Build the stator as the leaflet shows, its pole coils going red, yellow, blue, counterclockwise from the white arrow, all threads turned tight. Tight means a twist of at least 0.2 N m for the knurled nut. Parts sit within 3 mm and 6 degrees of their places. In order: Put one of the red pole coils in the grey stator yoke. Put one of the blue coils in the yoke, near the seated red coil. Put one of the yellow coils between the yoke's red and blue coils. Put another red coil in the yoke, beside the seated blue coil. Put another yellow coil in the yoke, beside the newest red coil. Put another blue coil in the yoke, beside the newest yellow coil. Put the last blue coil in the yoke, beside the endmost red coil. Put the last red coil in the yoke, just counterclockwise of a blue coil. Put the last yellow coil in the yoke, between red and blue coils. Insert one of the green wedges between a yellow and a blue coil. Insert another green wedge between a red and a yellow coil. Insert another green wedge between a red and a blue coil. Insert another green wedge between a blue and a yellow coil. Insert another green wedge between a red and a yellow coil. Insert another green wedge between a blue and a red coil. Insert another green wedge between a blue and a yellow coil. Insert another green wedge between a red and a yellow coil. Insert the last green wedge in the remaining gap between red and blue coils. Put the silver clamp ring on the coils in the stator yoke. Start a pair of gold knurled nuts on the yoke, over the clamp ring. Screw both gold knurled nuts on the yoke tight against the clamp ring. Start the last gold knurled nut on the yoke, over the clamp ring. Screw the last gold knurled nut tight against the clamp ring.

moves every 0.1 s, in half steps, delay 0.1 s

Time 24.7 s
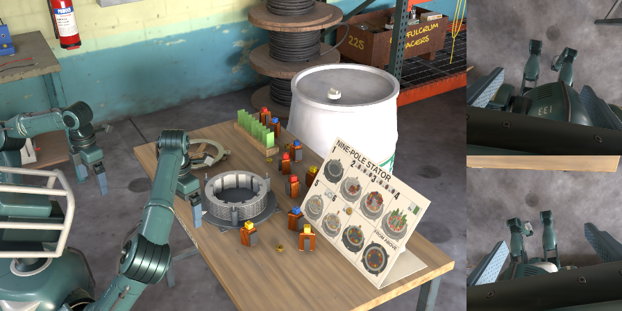C532 R453704506500600500566500425110e443676436 L387701541500600500565500424110e324674568

hold
R500496500 L500496500
R500486500e500486500 L500486500e500486500
R500472500e500470500 L500472500e500470500
R500458500e500458500 L500458500e500458500
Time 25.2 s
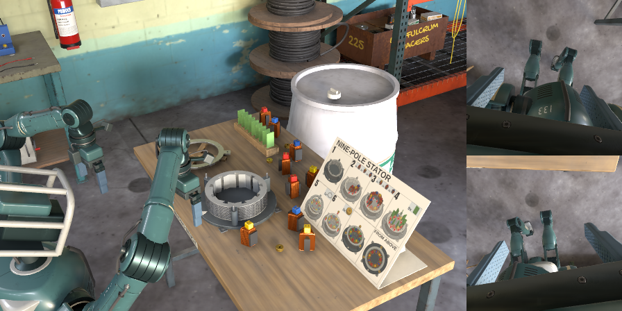C532 R453703506500600500566500425110e443675436 L387700542500600500565500424110e324673568

R500448500e498456503 L500448500e501456498
R500448500e498456503 L500448500e504456497
R500454500e499458502 L500454500e501458498
R500458500e500458500 L500458500e500458500
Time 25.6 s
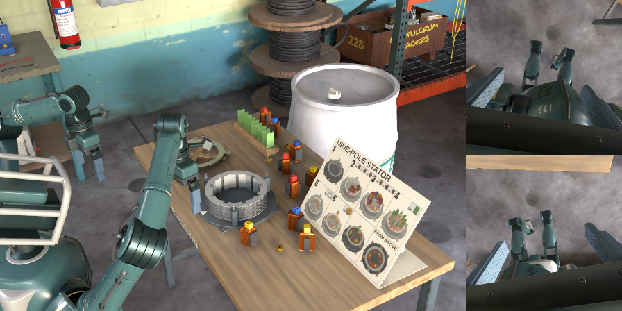C532 R453692505500600500566500425110e442666437 L387688542500600500565500424110e324664568

R500458500e500458500 L500458500e500458500
R500458500e500458500 L500458500e500458500
R500460500e500458500 L500460500e500458500
R500460500e501458498 L500462500e499458502
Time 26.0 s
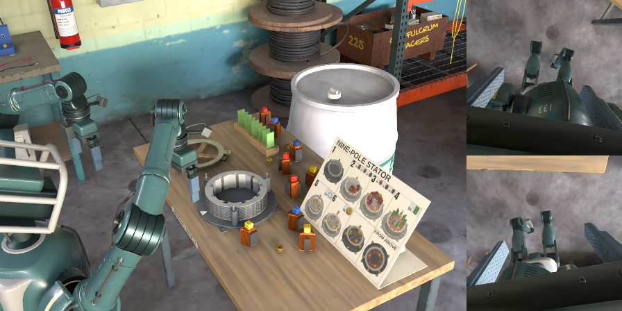C532 R453684505500600500566500425110e442657437 L387681542500600500565500424110e324655568

R500458500e500458500 L500458500e499458502
R500458500e500458500 L500456500e500458500
R500460500e500458500 L500458500e500458500
R500466500e502458497 L500466500e498458503
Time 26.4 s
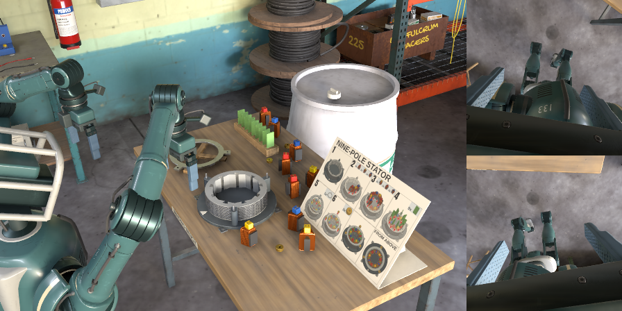C532 R453675506500600500566500425110e442648437 L387672542500600500565500424110e324646568

R500478500e503466495 L500480500e495466504
hold
hold
hold
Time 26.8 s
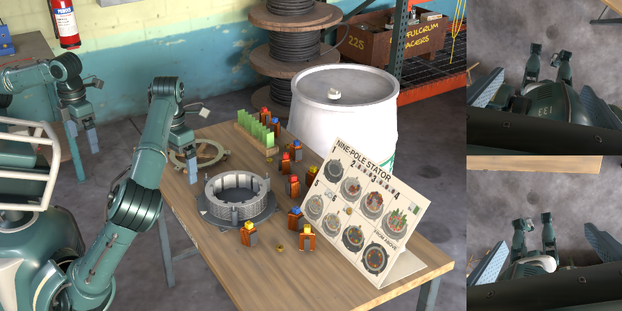C532 R453671506500600500566500425110e443642436 L387667541500600500565500424110e324640569

hold
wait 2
B500501498
B500504496
B501506494
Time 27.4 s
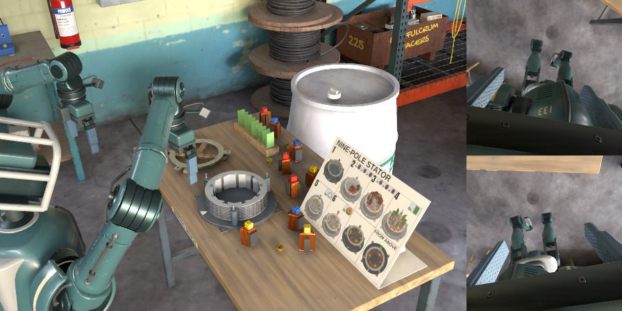C532 R453671505500600500566500425110e443642436 L387667541500600500565500424110e324640569

B501508492
B501510490
B501512487
B501514485
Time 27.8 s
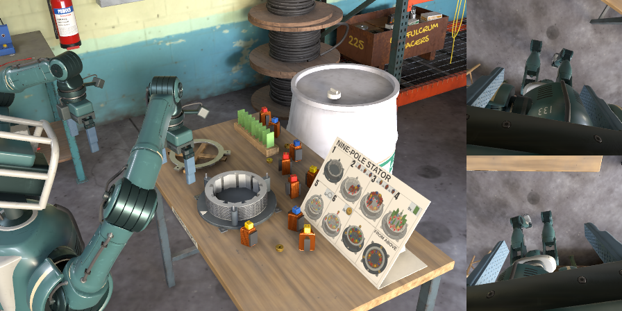C532 R452671506500600500564500423110e440642437 L387667543500600500563500423110e324640572

B501516483
B502518481
B502520479
B502522477
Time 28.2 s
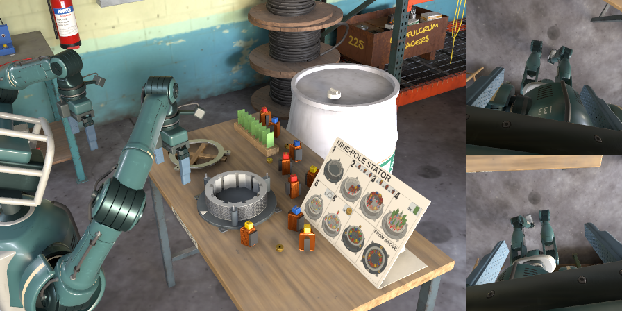C532 R449670506500600500560500420110e434642438 L386667547500600500560500420110e325640578

B503524475
B503526473
B503527472
B503529470
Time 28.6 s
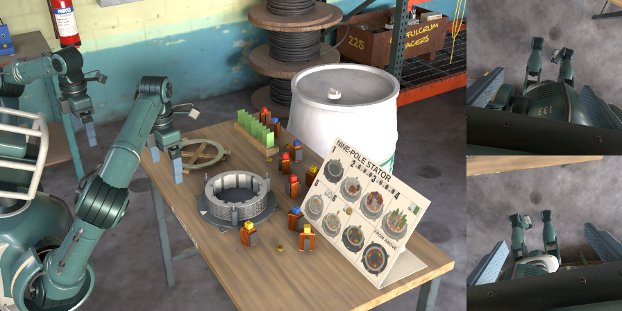C532 R445670508500600500554500416110e425642441 L386667553500600500554500416110e327640588

B503530468
B504532466
B504533465
B504534464
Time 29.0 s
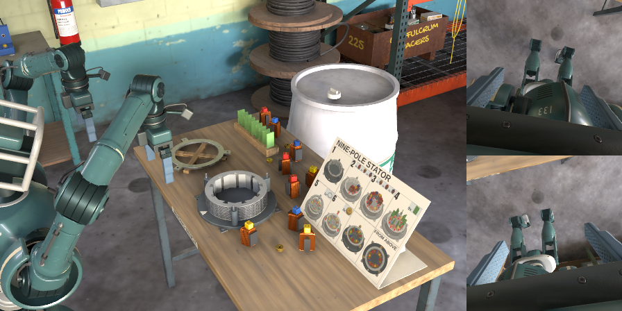C532 R441670509500600500546500411110e415642444 L385667560500600500546500411110e330640601

B504535463
B504537461
B505538460
B505539459
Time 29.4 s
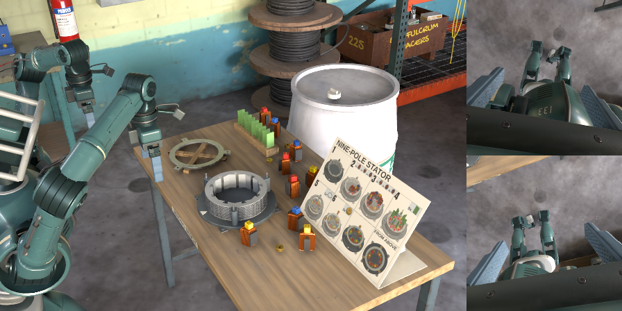C532 R435670512500600500536500407110e403642450 L386667568500600500536500407110e335640615

B505540459
B504540458
B505541457
B505541456
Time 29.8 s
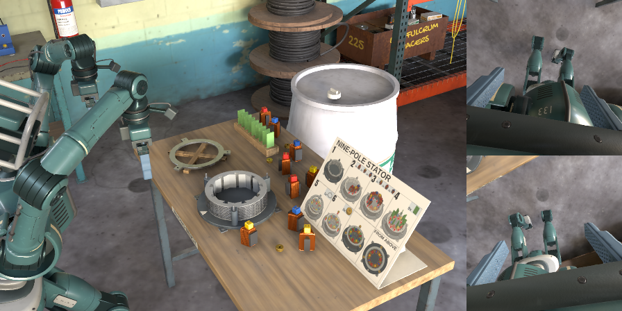C532 R430670516500600500525500403110e390642459 L388667578500600500524500403110e343640630

B505542456
B505542456
B505542455
B506542455
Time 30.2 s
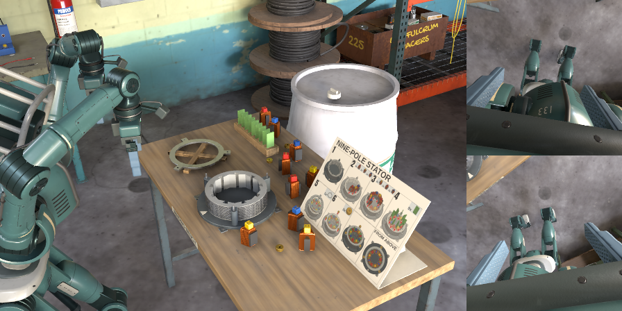C532 R425670521500600500512500401110e378642469 L391667587500600500512500401110e353640645

B505543455
B505543456
B505542456
B506541456
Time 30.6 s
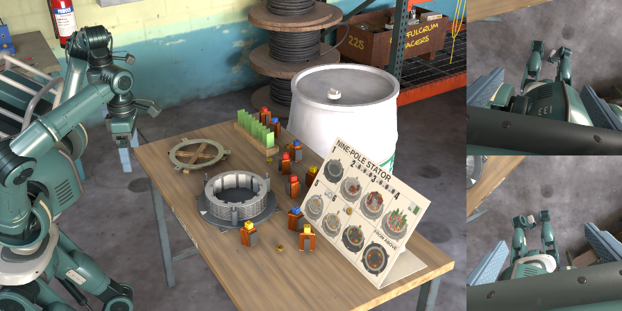C532 R420670526500600500499500400110e367642481 L395667596500600500499500400110e365640659

B505541456
B505541457
B505540458
B505539459
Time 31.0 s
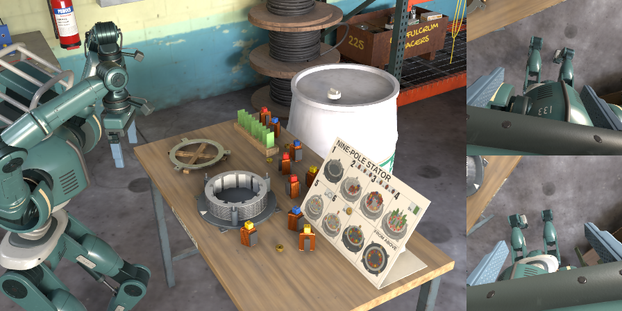C532 R417670532500600500487500401110e358642494 L400667605500600500486500401110e379640670

B504538460
B504537461
B504536462
B504535463
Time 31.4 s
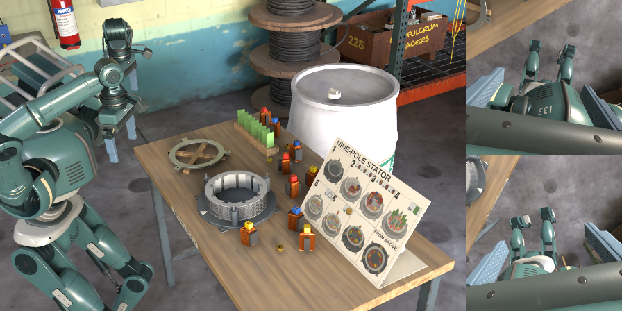C532 R414670538500600500475500403110e351642507 L406667612500600500475500403110e392640680

B504534464
B504533466
B504531467
B503529469
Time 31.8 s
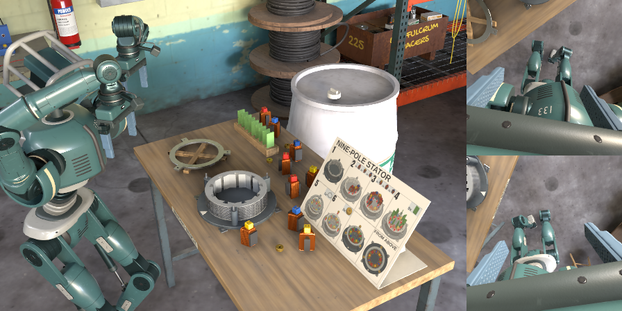C532 R412670542500600500466500406110e346642519 L411667617500600500466500406110e405640686

B503528471
B503527472
B503525474
B502523476
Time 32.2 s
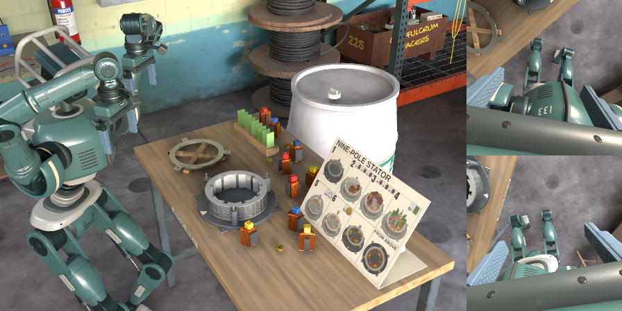C532 R411670548500600500457500410110e343642529 L417667622500600500457500410110e417640691

B502521478
B502519480
B502517482
B501515484
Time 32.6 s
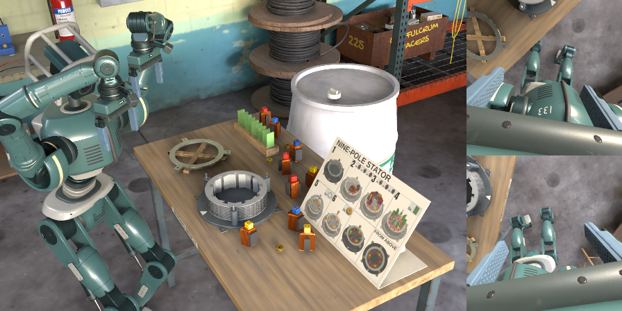C532 R410670551500600500452500412110e342642537 L421667625500600500451500413110e426640694

B501513486
B501511489
B501509491
B501507493
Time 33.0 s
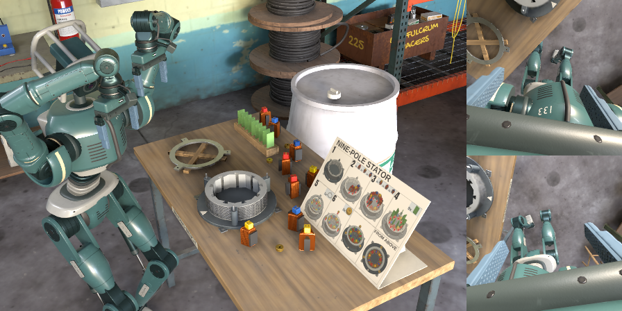C532 R410670554500600500448500415110e341642542 L424667627500600500447500415110e431640695

B500504495
B500502497
hold
hold
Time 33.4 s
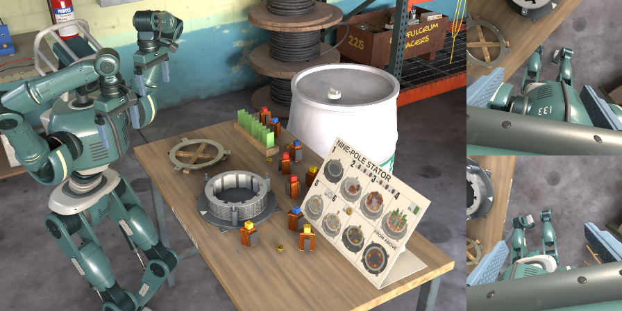C532 R410670554500600500446500416110e340642544 L426667627500600500446500416110e433640696

hold
L502518501500498500460e515510502
L503542504500496500460e536522506
L516576512500492500460e557540516
